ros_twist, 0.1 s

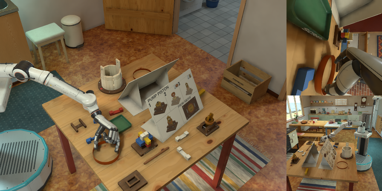R 816 -466 40, -22 -73 -65, 96 -29 0, 66, tips 21 7 176, 21 126 178, 9 61 105, -14 57 94, -30 56 85. Base. Camera 876 -1583 1464, 10 73 -68, 99 -14 0

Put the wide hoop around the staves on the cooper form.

twist: {linear: {x: 0.001, y: 0.003, z: -0.056}, angular: {x: 0.00, y: 0.00, z: 0.00}}
gripper: {position: 0.066}
thumb: {thumb_x: 0.000, thumb_y: 0.000, thumb_z: 0.000}
index: {index_x: 0.000, index_y: 0.000, index_z: 0.000}
middle: {middle_x: 0.000, middle_y: 0.000, middle_z: 0.000}
ring: {ring_x: 0.000, ring_y: 0.000, ring_z: 0.000}
little: {little_x: 0.000, little_y: 0.000, little_z: 0.000}
cmd_vel: {linear: {x: 0.000, y: 0.000}, angular: {z: 0.00}}
